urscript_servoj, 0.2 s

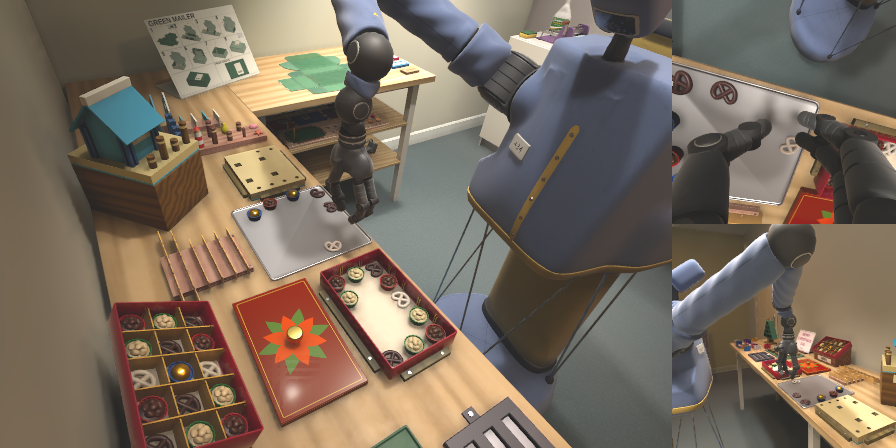R joints 126 34 -115 131 -64 20 71, 562 -102 78, -2 5 -100, -42 91 5, 32, tips 0 -28 177, 15 27 178, -15 27 178. Torso joints 499. Base. Camera 855 599 674, -26 -71 -65, -95 31 5
servoj([2.1932, 0.5882, -2.0157, 2.2870, -1.1249, 0.3435, 1.2312])
rq_move(201)
set_thumb([0.000, -0.028, 0.177])
set_index([0.015, 0.027, 0.178])
set_middle([-0.015, 0.027, 0.178])
set_torso([0.499])
set_base([0.000, 0.000, 0.0000])

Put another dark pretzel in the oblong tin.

servoj([2.2303, 0.6782, -2.0815, 2.2964, -1.1696, 0.3313, 1.0509])
rq_move(202)
set_middle([-0.015, 0.026, 0.178])
set_base([0.000, 0.000, -0.0002])
